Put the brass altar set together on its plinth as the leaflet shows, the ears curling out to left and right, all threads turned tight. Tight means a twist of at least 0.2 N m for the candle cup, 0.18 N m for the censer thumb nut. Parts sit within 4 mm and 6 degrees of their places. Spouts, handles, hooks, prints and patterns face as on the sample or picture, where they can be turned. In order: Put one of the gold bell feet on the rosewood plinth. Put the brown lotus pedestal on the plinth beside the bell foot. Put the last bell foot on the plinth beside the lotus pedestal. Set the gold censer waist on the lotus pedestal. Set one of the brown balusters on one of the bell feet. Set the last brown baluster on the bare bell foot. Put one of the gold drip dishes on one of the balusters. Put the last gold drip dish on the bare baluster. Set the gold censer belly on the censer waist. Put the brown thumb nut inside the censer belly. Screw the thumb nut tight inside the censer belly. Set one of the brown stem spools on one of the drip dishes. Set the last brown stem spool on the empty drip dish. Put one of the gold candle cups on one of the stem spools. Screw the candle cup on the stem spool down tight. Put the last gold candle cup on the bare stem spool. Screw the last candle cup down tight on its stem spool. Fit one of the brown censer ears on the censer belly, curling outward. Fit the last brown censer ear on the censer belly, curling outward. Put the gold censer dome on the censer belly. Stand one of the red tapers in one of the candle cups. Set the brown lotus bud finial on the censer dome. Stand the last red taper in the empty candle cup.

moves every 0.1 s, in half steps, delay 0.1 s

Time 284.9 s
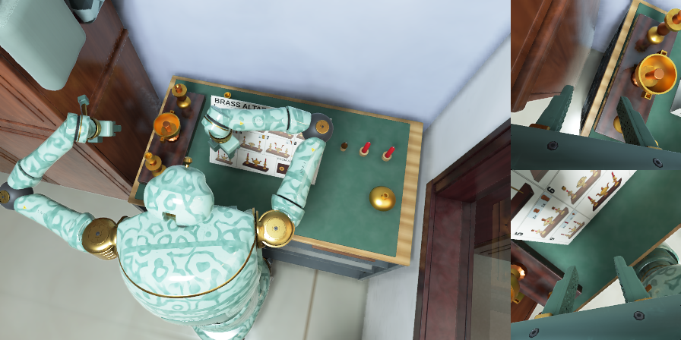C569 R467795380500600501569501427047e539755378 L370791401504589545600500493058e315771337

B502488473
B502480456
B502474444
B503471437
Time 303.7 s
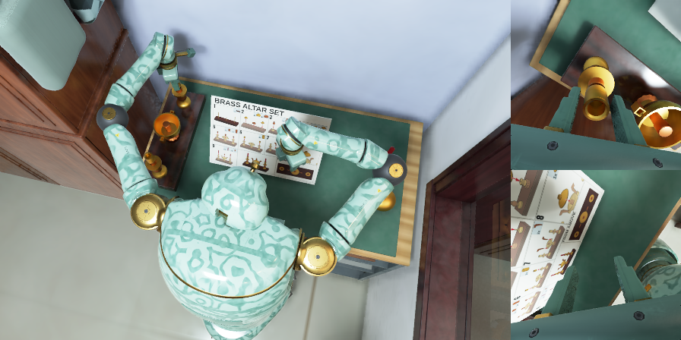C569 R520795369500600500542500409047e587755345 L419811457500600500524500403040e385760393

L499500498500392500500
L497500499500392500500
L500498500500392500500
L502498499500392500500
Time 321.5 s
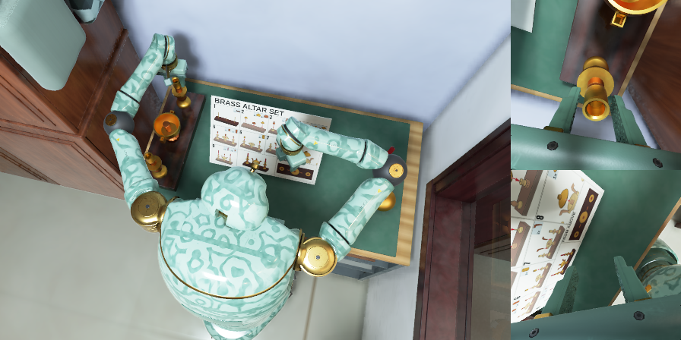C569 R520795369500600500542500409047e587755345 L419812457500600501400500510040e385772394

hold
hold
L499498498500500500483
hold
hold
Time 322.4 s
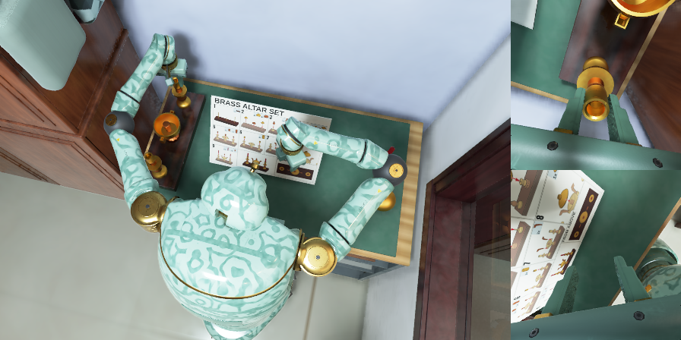C569 R519795369500600500542500409047e586755345 L419812457500600501402500520028e385772394

L499498498500592500500
L499498498500604500500
L501498497500610500500
L502498499500610500500
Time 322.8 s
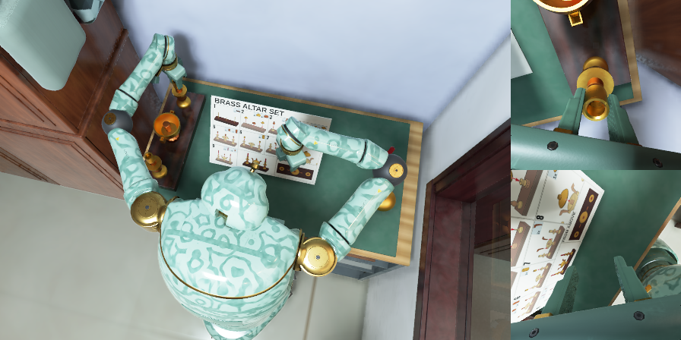C569 R520795369500600500542500409047e587755345 L419812457500600501442499582028e385769393

L502498499500610500500
L502498499500610500500
L501498497500610500500
L501498497500610500500
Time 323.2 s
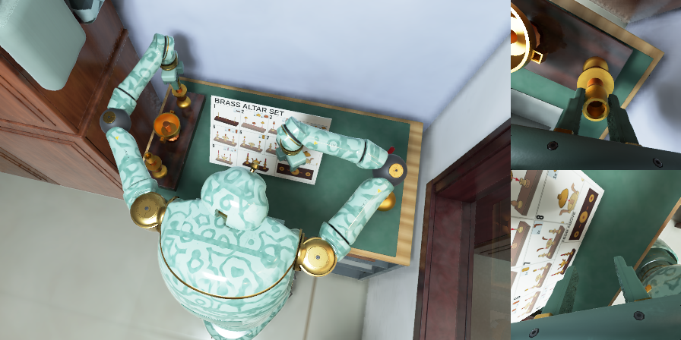C569 R519795369500600500542500409047e586755345 L419812457500600501521499598028e384766393

L501498497500610500500
L502498499500610500500
L502498499500610500500
L501498497500610500500
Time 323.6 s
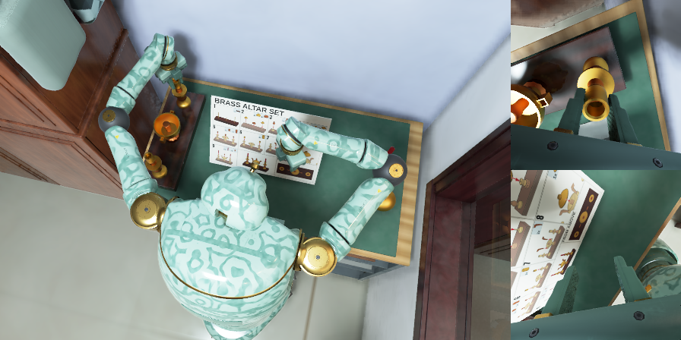C569 R519795369500600500542500409047e587755345 L419813457500600501581500559028e384764393

L501498497500610500500
L501498497500610500500
L501498497500610500500
L501498497500610500500
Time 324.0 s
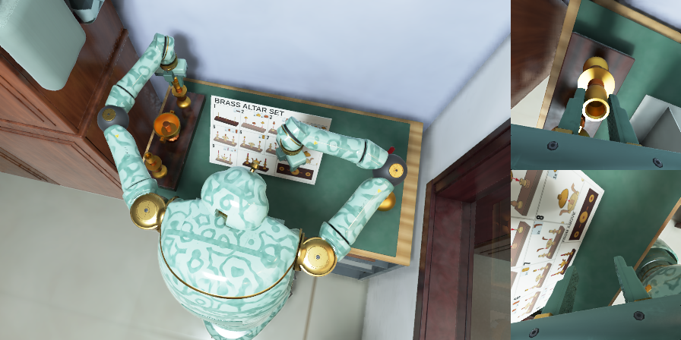C569 R520795369500600500542500409047e587755345 L419813457500600500598500481028e385762393

L501498497500610500500
L501498497500610500500
L501498497500610500500
L502498499500610500500
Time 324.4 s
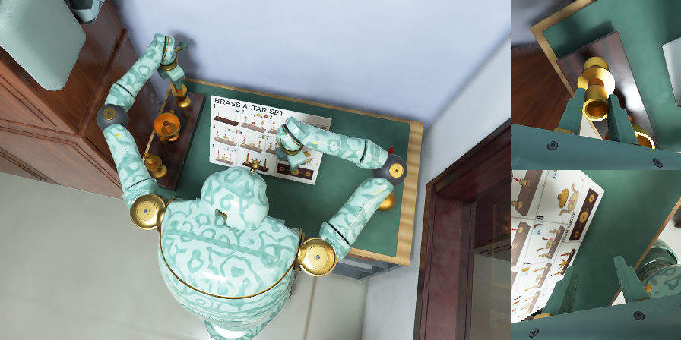C569 R520795369500600500542500409047e587755345 L419813457500600500543500410028e385759392

L502498499500610500500
L499498498500610500500
L499498498500610500500
L499498498500610500500
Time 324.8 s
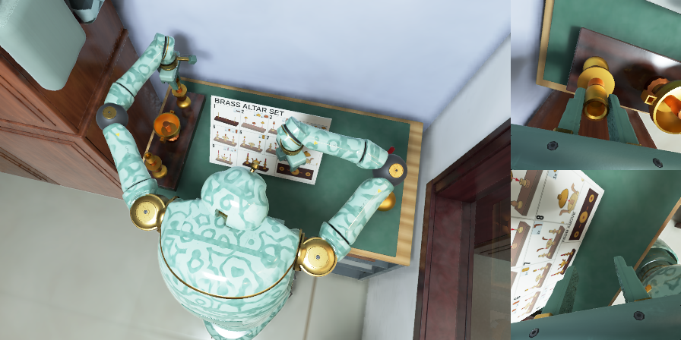C569 R520795369500600500542500409047e587755345 L419813457500600500463500407028e385758392

L502498499500610500500
L502498499500608500500
L502498499500604500500
L500498500500578500500
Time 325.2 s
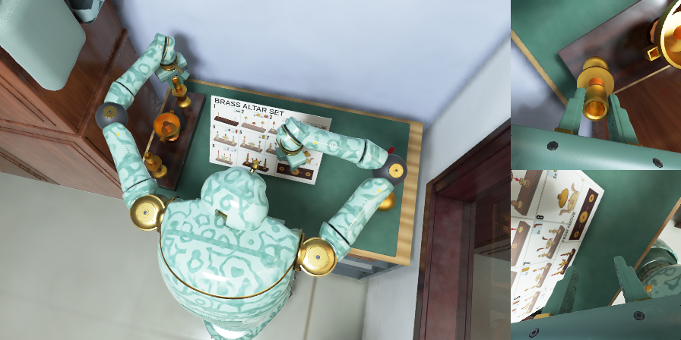C569 R519795369500600500542500409047e586755345 L419813457500600500407500462028e386756392

L500498500500538500500
hold
hold
L500498500500498500512
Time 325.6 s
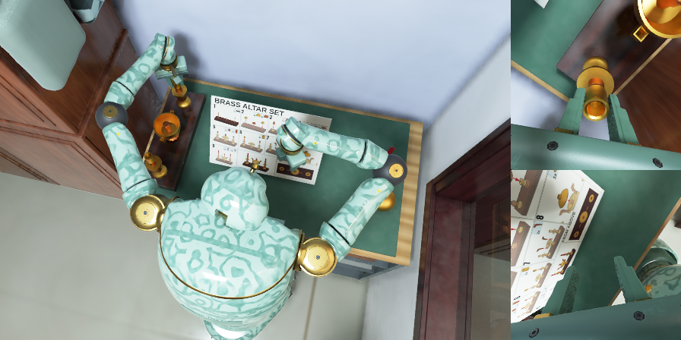C569 R519795368500600500542500409047e586755345 L419813457500600500402500479028e386756392

hold
hold
hold
L499498498500496500500
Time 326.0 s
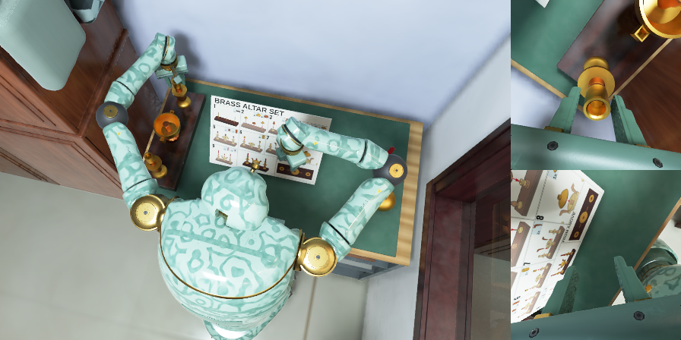C569 R520795369500600500542500409047e587755345 L419813457500600500402500478040e386756392

L501498497500474500500
L501498497500446500500
L499500498500420500500
L499500498500402500500
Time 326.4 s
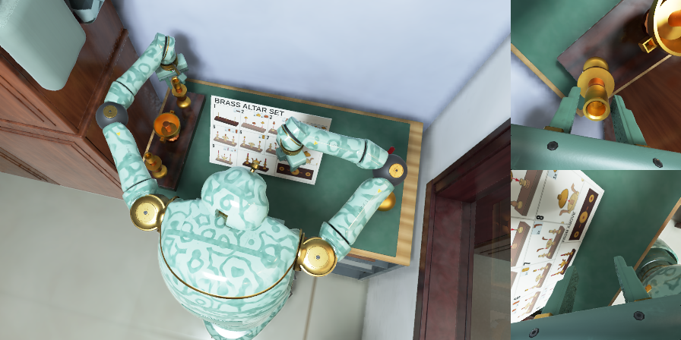C569 R520795369500600500542500409047e587755345 L419813457500600500417500444040e386757392

L499498498500396500500
L499498498500394500500
L500498500502394499500
L502500499500394500500e494518499
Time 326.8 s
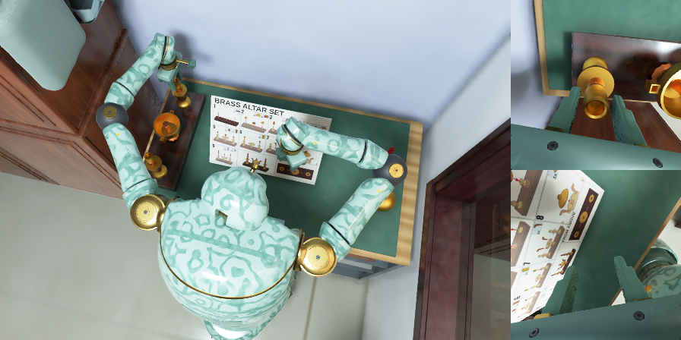C569 R520795369500600500542500409047e587755345 L419813457500600500472500404040e385758392

L501500497500394500500
L499500498500394500500
L499498498500394500500
L499498498500394500500
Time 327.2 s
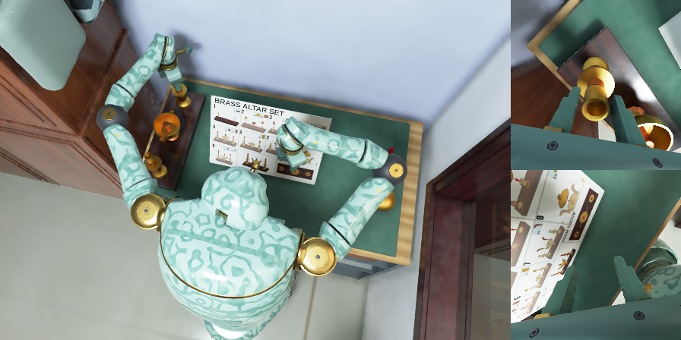C569 R520795369500600500542500409047e587755345 L419813456500600500549500413040e384761393

L500498500500398500500
L500498500500408500500
L499500498500444500500
L499500498500480500500
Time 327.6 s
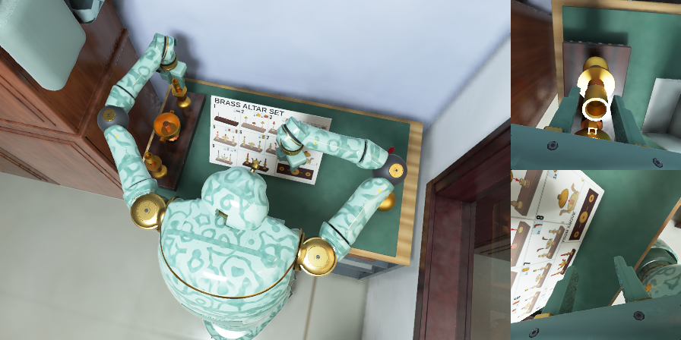C569 R520795369500600500542500409047e587755345 L419813457501600500595500467040e384763393

hold
hold
L501498497500502500483
hold
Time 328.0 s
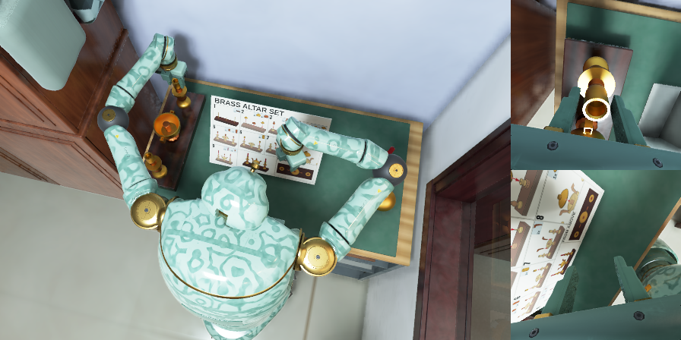C569 R520795369500600500542500409047e587755345 L419813457500600500595500469040e384763393

hold
hold
L500498500500502500500
L500498500500518500494
L500498500500538500500
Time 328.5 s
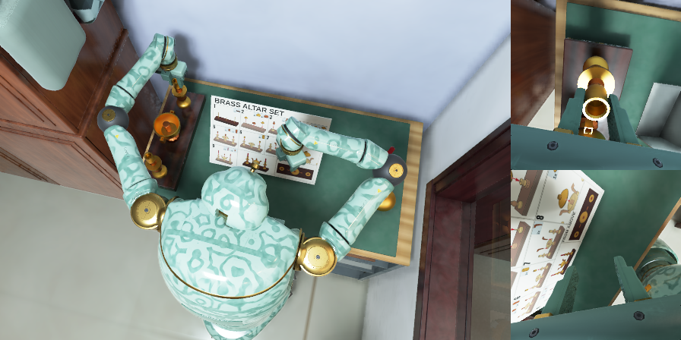C569 R520795368500600500542500409047e587755345 L419813456500600500594500466028e384762393

L500498500500556500500
L500498500500568500500
L500498500500570500500
L500498500500568500500
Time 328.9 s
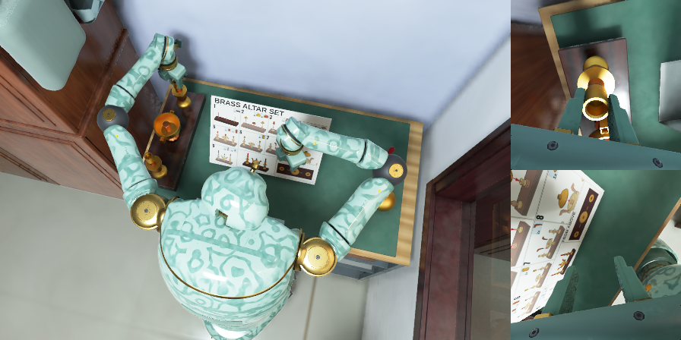C569 R520795368500600500542500409047e586755345 L419813456500600500571500429028e385761393

L502498499500562500500
L502498499500556500500
L502498499500552500500
L502498499500550500500
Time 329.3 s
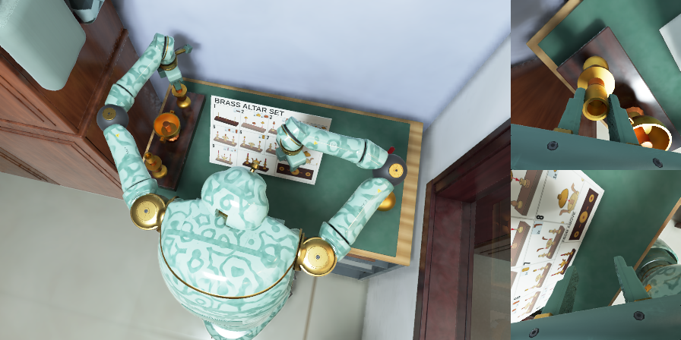C569 R519795369500600500542500409047e586755345 L419813457500600500537500407028e385760393

L502498499500540500500
L500498500500498500500
hold
hold
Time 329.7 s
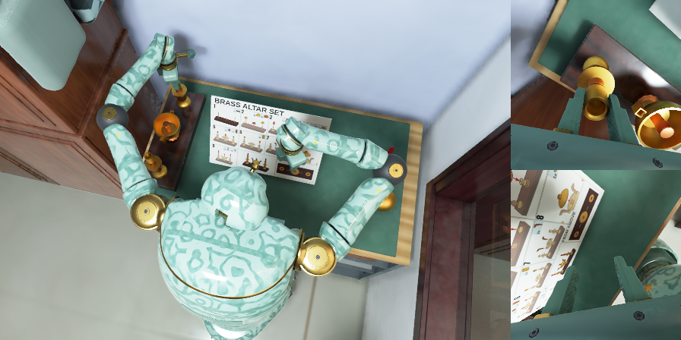C569 R519795369500600500542500409047e586755345 L419813457500600500517500401028e385760393

hold
hold
L502498499500520500500
L502498499500538500500
L502498499500530500500
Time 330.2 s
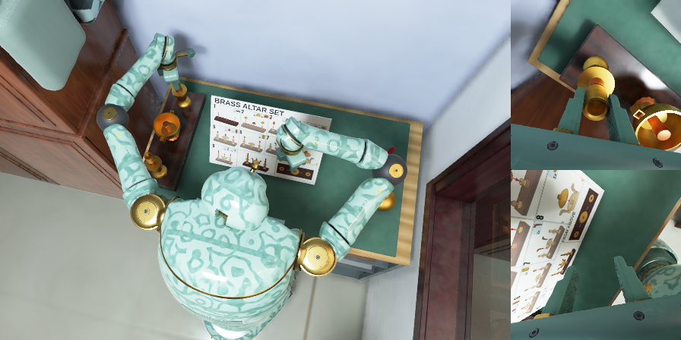C569 R520795369500600500542500409047e587755345 L419813457500600500514500401028e385760393

hold
L502498499500504500500
hold
L501498497500502500519
